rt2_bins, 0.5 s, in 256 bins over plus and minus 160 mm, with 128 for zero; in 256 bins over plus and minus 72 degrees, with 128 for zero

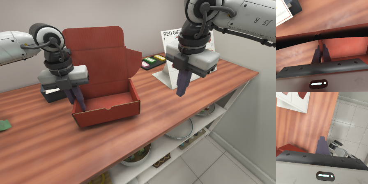R 411 -259 131, 9 -15 -98, -94 -34 -3, 0. L 512 112 56, -1 0 -100, 0 -100 0, 9. Base. Camera 152 -23 394, 74 -21 -64, -28 -96 0

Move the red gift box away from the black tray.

0 128 128 128 128 128 128 255 128 128 128 128 128 128 243 128 128 134
